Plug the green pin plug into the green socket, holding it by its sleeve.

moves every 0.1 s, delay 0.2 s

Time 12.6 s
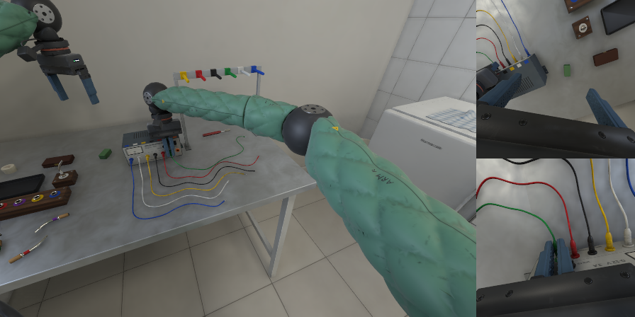C536 R436607406507598482407499462008e541550351 L377552402500600500403500526110e318537298

R500498499501500501500
hold
R500498499500500500510
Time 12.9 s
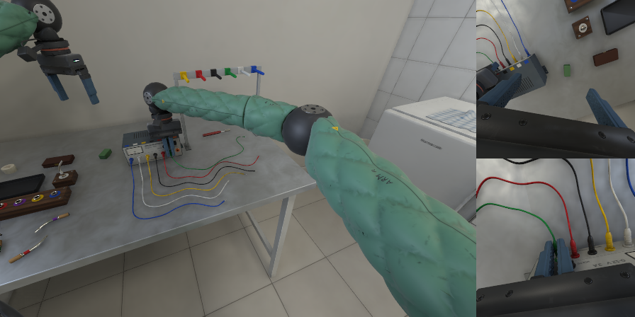C536 R436607406507598482407499462008e541550351 L377553402500600500403500526110e318537298

hold
hold
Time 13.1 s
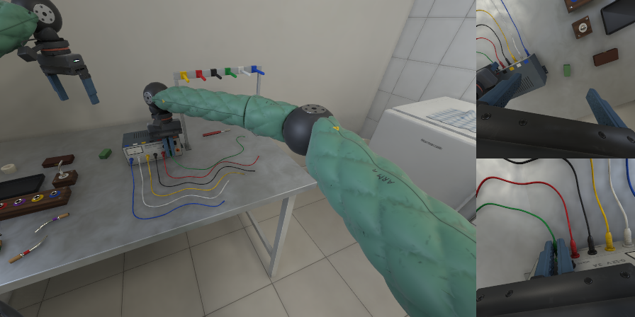C536 R436607406506598482407499462008e542550351 L377553402500600500403500526110e319537298

hold
R500499499501500501500
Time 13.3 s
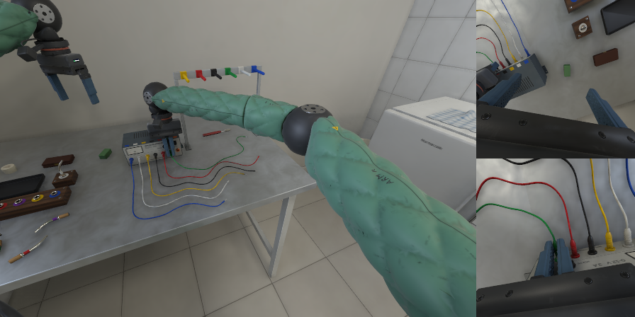C536 R436607406507598481407499462011e541550351 L377553402500600500403500526110e319537298

R500499499504500502500
R500499499507500503500
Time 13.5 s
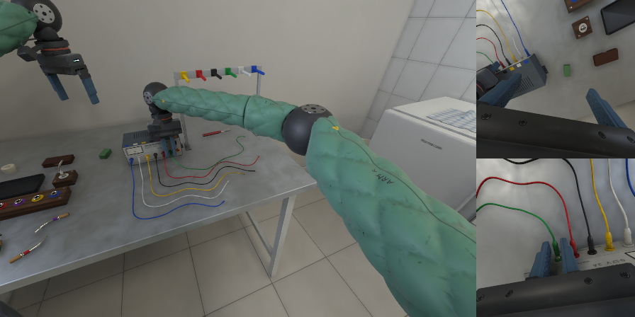C536 R436607406507598482407499462017e542550351 L377553402500600500403500526110e319537298

R501499499511500504500
R501499499515500506500
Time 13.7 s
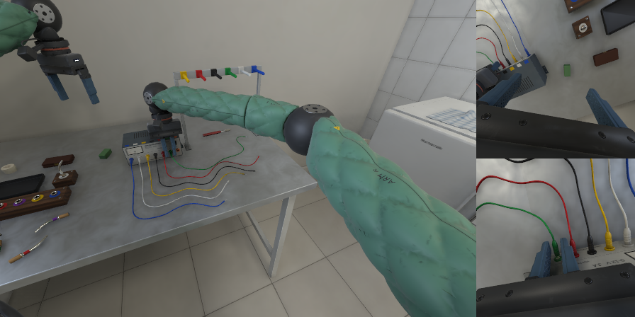C536 R436607406506599484407499462018e543550351 L377553402500600500403500526110e319537298

R501499499517500507500
R501498499518500507500
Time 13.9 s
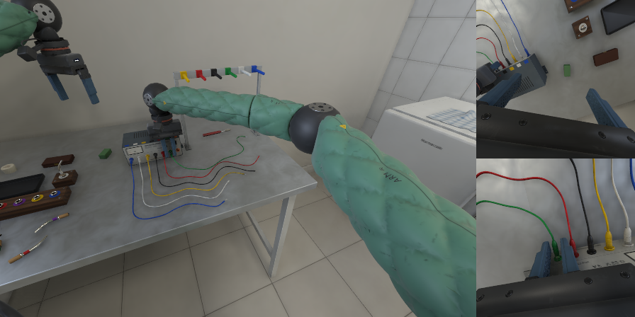C536 R436607406503600491407499462018e547549351 L377553402500600500403500526110e319537297

R501499499516499507500
R500499500513499506500
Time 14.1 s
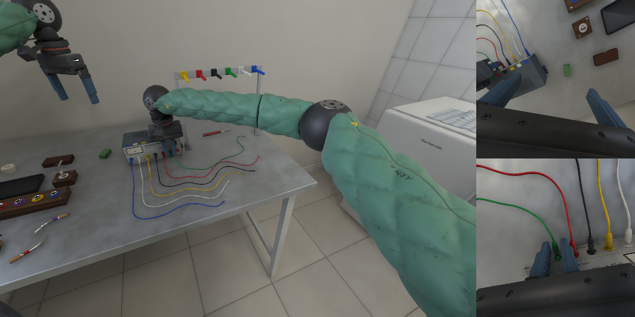C536 R436607406499600501407500462018e553548352 L377553402500600500403500526110e319537297

R500499500508500504500
R501498499504501502500
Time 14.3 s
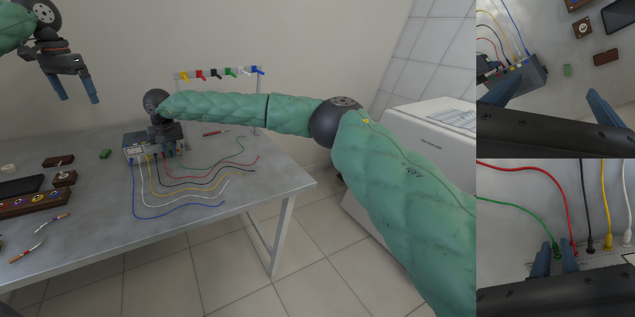C536 R436607407493598516408500462018e558546352 L377552402500600500403500526110e318537298

R501499498502500501500
hold
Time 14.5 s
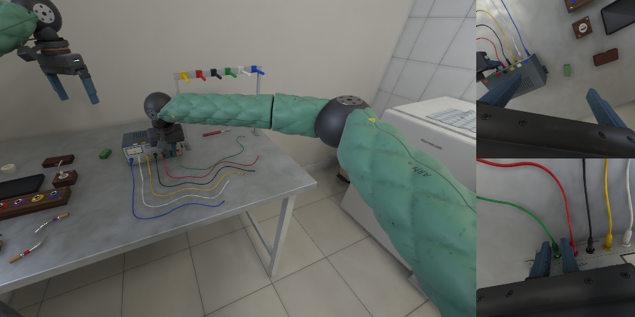C536 R436607407490597523408500461018e561546352 L377552402500600500403500526110e318537298

hold
hold
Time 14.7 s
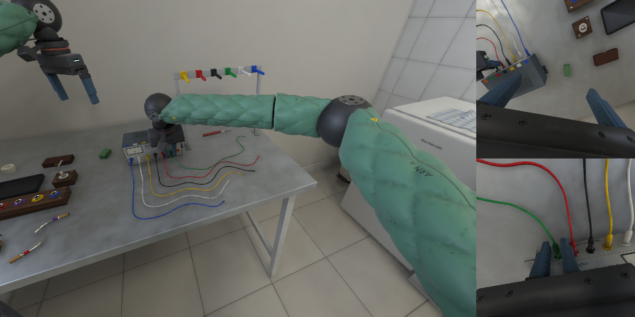C536 R436608407489596524408500462018e561546352 L377553402500600500403500526110e319537298

R500498499500500500482
hold
hold
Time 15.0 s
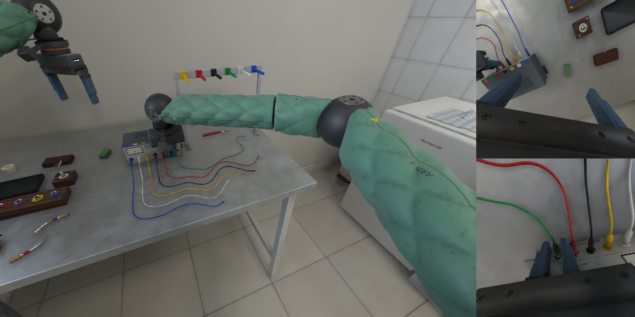C536 R436608407489596524408500461018e562546352 L377553402500600500403500526110e318537298

hold
R500498500
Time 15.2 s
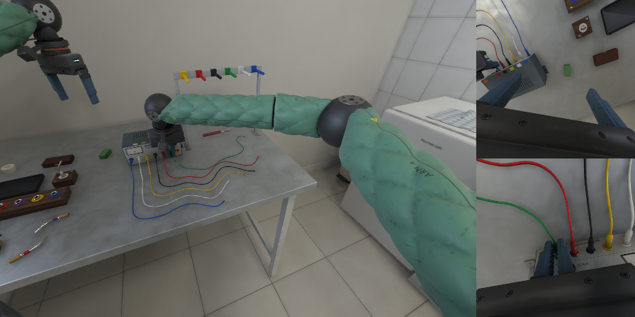C536 R436608407489596524408500461008e561546352 L377553402500600500403500526110e318537298

R500498501
R500498503
R499498504
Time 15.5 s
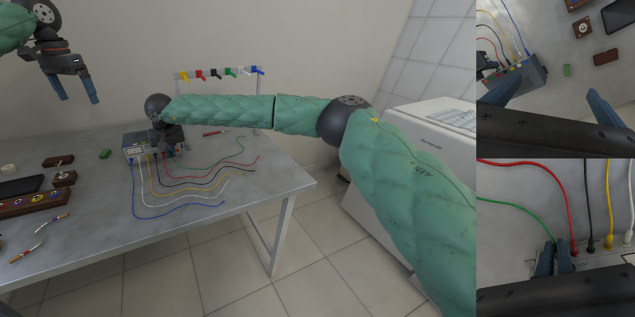C536 R436608407490596524408500461008e561546352 L377553402500600500403500526110e318537298

R498499505
R498499506
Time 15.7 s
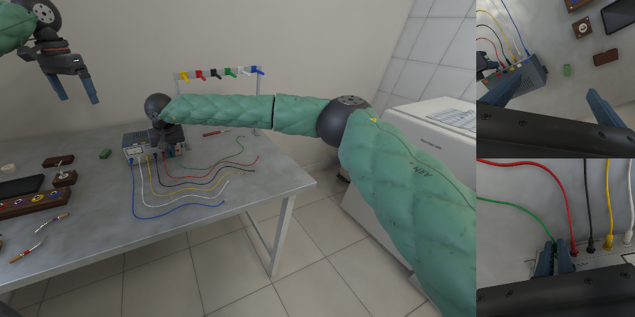C536 R436608407490597523408500461008e561546352 L377552402500600500403500526110e318537298

R499499505
hold
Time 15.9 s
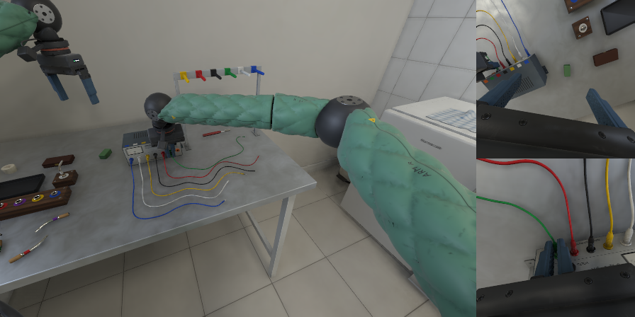C536 R435608408490597523408500462008e560546352 L377552402500600500403500526110e318537298

hold
hold
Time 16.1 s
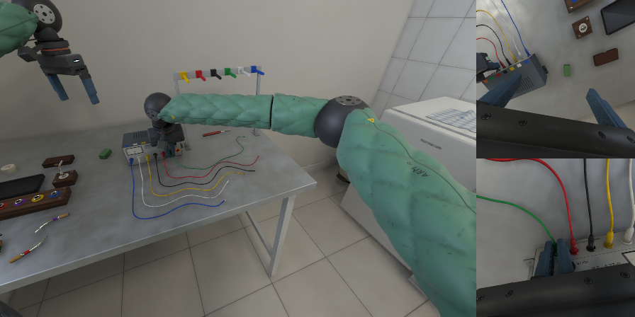C536 R435608408490597523408500462008e560546352 L377553402500600500403500526110e318537298

R500499501
R501499499
hold
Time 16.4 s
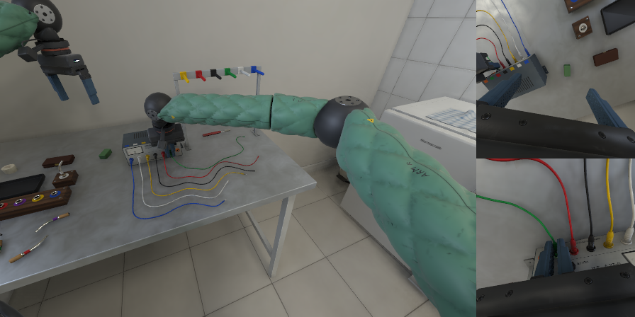C536 R435608408490597523408500461008e559546352 L377552403500600500403500526110e318537298

R501498498
hold
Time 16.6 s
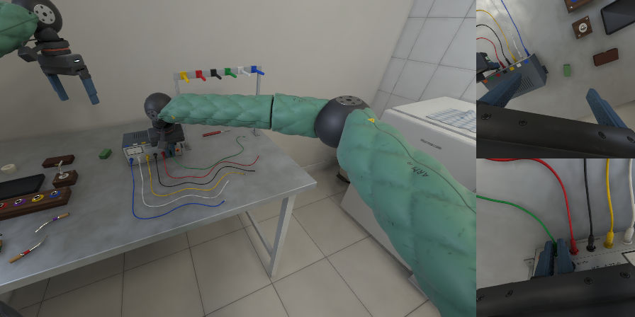C536 R435608408490597524408500462008e560546352 L377553403500600500403500526110e318537298

hold
hold
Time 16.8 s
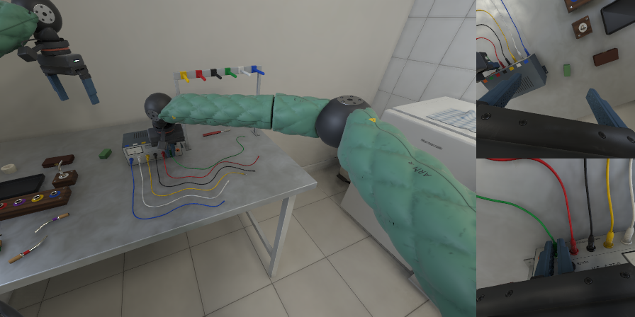C536 R435608408490596524408500462008e561546352 L377553402500600500403500526110e318537298

R501498498500500500510
hold
hold
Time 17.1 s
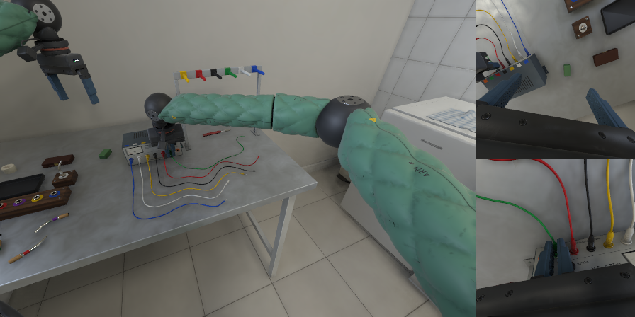C536 R436608408489596524408500462008e561546352 L377553402500600500403500526110e319537297

hold
hold
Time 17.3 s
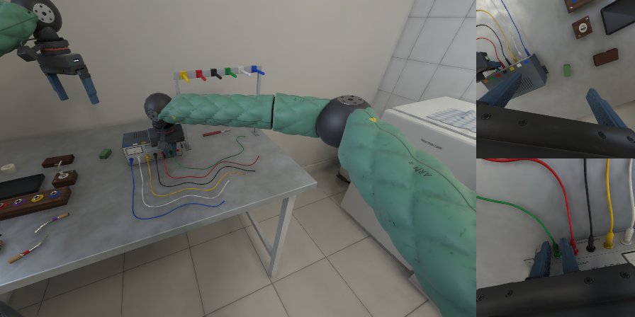C536 R436608408490596524408500462018e561546352 L377552402500600500403500526110e318537298

R501497498
R503494494501500500500
R506488487503500501500
R508483481505500502510
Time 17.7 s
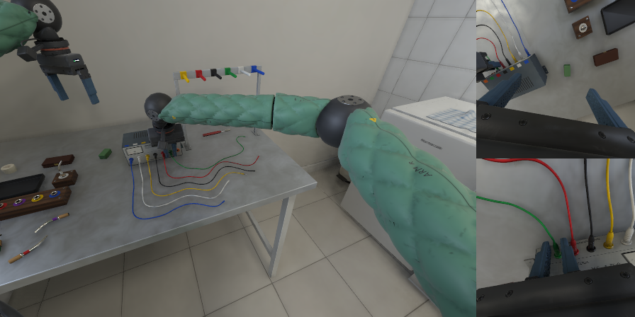C536 R436607407490596524408500462018e561546352 L377553402500600500403500526110e318537298

R511478474507500503500
R513476469508500504526
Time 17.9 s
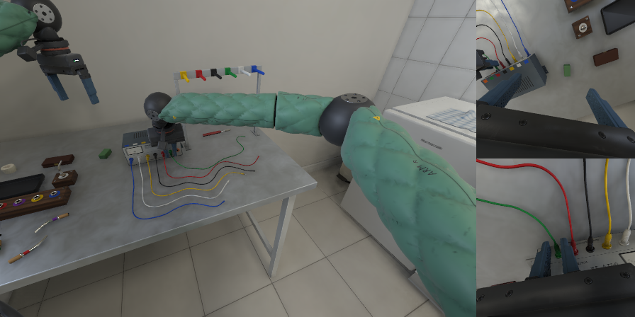C536 R437606405489596526408500462018e563544351 L377553402500600500403500526110e319537297

R514474466509500504500
R513475468508500503508
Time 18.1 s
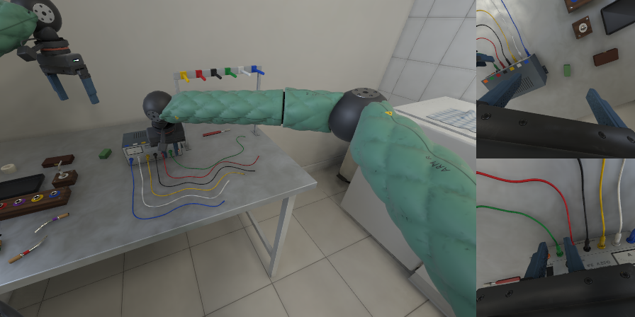C536 R439601400487594531408500462028e568541351 L377552402500600500403500526110e318537297

R510481476506500502500
R507487484504500502500
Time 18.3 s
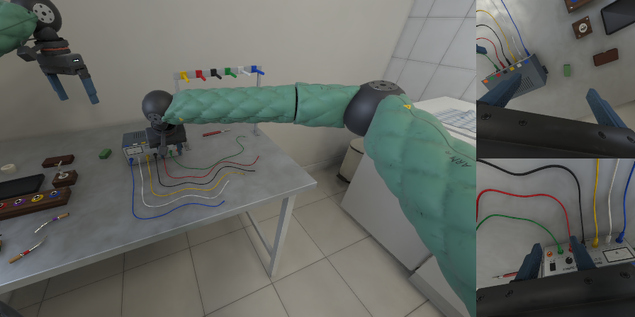C536 R442596393484591537408500462047e575536350 L377552402500600500403500526110e318537298

R503494492
hold
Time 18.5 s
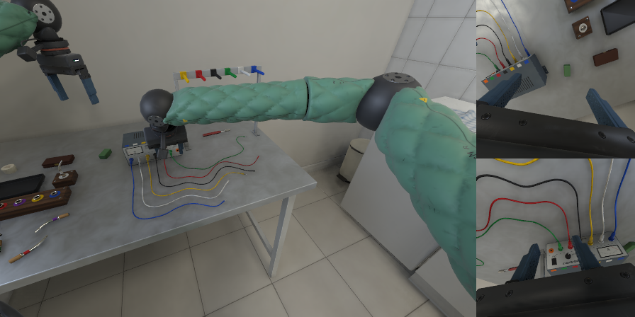C536 R444592388483589542408500462055e578533349 L377552402500600500403500526110e318537298

hold
hold
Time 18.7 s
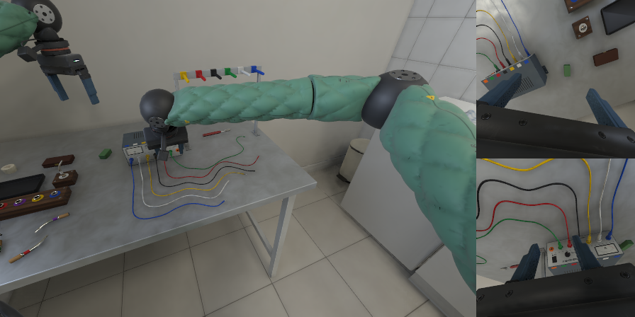C536 R444591386482588543408500461055e580532349 L377553402500600500403500526110e318537298

hold
hold
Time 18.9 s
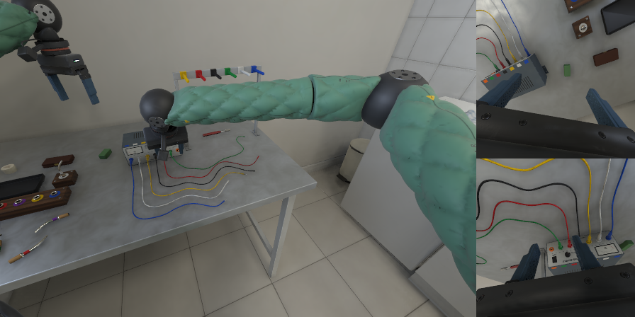C536 R444591386482588543408500461055e580532349 L377553402500600500403500526110e318537298

hold
hold
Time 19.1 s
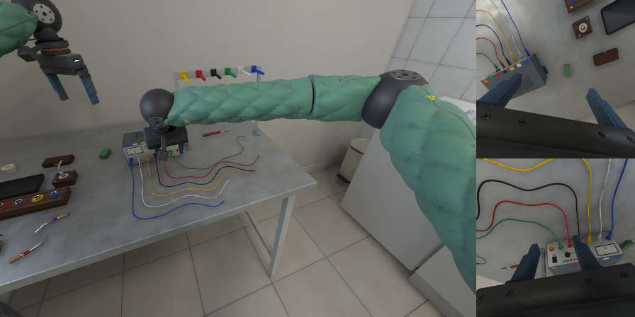C536 R444591386482588543408500461055e580532349 L377553402500600500403500526110e318537298

hold
hold
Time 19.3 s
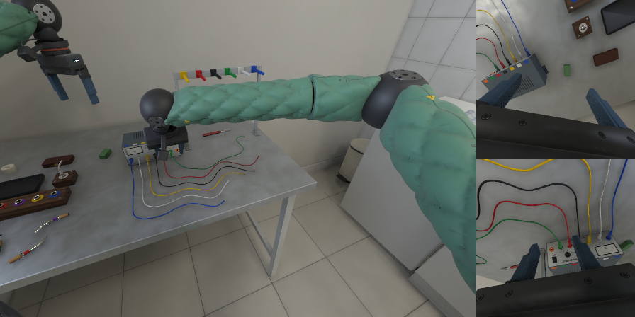C536 R444591386482588543408500461055e580532349 L377553402500600500403500526110e318537298

hold
hold
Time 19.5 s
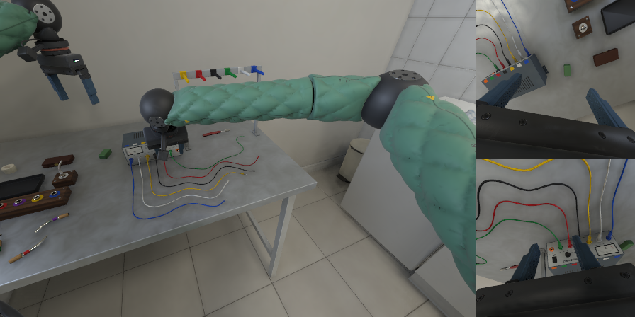C536 R444591386482588543408500461055e580532349 L377553402500600500403500526110e318537298

done
